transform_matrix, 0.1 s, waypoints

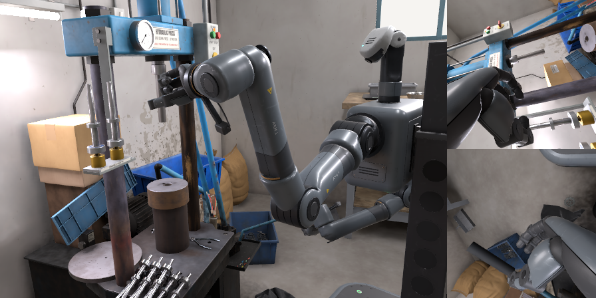R 371 -108 513, 79 -61 0, -13 -16 -98, 45, tips 17 16 123, 26 77 125, 6 78 125, -15 78 121. L 310 681 1091, 86 41 -31, -49 84 -24, 18, tips 17 -23 108, 26 -70 109, 6 -44 75, -13 -40 67. Base. Camera -315 1150 1168, 66 -71 -24, -74 -67 -4
right matrix: -0.600 -0.127 0.790 0.371 -0.773 -0.163 -0.613 -0.108 0.206 -0.978 0.000 0.513; gripper: 0.045; thumb: 0.017 0.016 0.123; index: 0.026 0.077 0.125; middle: 0.006 0.078 0.125; ring: -0.015 0.078 0.121
left matrix: -0.157 -0.488 0.859 0.310 -0.356 0.839 0.412 0.681 -0.921 -0.241 -0.306 1.091; gripper: 0.018; thumb: 0.017 -0.023 0.108; index: 0.026 -0.070 0.109; middle: 0.006 -0.044 0.075; ring: -0.013 -0.040 0.067
base: 0.000 0.000 0.000

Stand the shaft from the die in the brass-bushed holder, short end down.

right matrix: -0.601 -0.126 0.789 0.364 -0.772 -0.164 -0.614 -0.102 0.207 -0.978 0.001 0.513; index: 0.026 0.078 0.125
left matrix: -0.160 -0.493 0.855 0.310 -0.361 0.835 0.414 0.681 -0.919 -0.242 -0.312 1.091; thumb: 0.018 -0.022 0.108; middle: 0.006 -0.044 0.073; ring: -0.013 -0.041 0.065
